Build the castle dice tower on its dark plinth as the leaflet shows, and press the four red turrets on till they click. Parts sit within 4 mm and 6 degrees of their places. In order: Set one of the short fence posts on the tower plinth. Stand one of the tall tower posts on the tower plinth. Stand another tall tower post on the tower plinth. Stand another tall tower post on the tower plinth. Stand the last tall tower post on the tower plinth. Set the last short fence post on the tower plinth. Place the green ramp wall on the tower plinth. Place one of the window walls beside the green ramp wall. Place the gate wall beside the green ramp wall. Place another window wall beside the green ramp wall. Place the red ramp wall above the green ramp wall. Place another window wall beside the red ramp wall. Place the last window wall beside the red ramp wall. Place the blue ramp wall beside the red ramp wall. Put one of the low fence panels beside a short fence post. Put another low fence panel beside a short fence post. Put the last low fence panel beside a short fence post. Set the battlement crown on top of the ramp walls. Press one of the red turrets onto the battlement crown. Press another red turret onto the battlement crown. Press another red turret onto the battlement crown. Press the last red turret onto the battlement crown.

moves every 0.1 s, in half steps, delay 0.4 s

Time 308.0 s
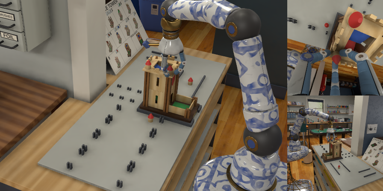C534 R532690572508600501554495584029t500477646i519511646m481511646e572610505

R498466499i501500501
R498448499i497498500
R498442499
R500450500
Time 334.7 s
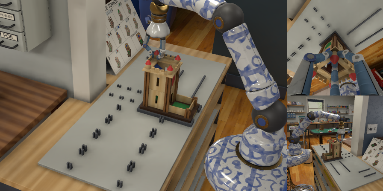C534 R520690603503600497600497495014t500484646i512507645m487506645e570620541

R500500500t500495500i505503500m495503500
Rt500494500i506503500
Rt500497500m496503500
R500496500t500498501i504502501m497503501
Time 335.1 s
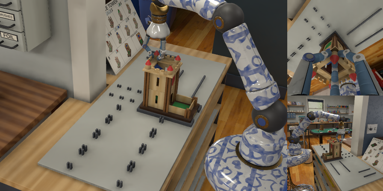C534 R520690603503600497600497495019t500481646i514508646m485507646e570620541

R500474500t500494501i507505501m493505501
R501448498t500488501i511507501m489507501
R502424482t500484500i515509500m485509500
R504414459t500485500i514508500m486508500
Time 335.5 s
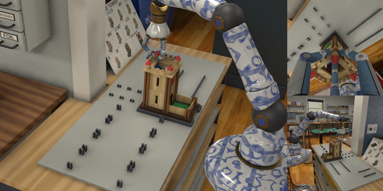C534 R520690603503600497600497495030t500476646i520511646m480510646e570620541

R506426430m490506500
R508448407
R511466393498500499500
R511480387
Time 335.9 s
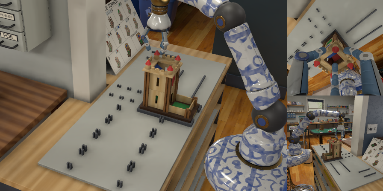C534 R520678600502600497600498495058t500462647i532518647m468518647e571619540

R511490387
R511496387
R511502385
R510506389
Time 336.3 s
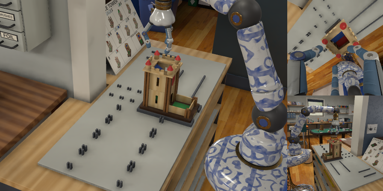C534 R522668581502600498600498495073t500455647i538522647m461522647e578610528

R508506407
R505506432
R503504463
hold
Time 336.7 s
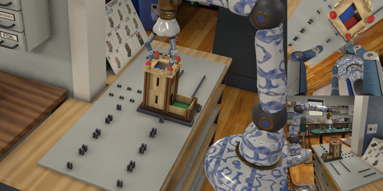C534 R524667557502600498600498495073t500455647i538522647m461522647e590604515

hold
hold
hold
hold
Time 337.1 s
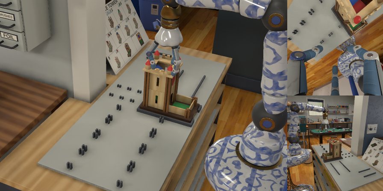C534 R525668544503600497600497495074t500455647i538522647m461522647e597602509

hold
hold
hold
hold
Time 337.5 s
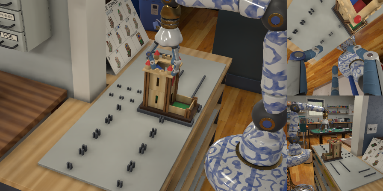C534 R525668544503600497600497495074t500455647i538522647m461522647e597602509

hold
hold
hold
hold
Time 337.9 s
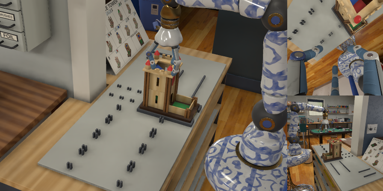C534 R525668544503600497600497495074t500455647i538522647m461522647e597602509

done
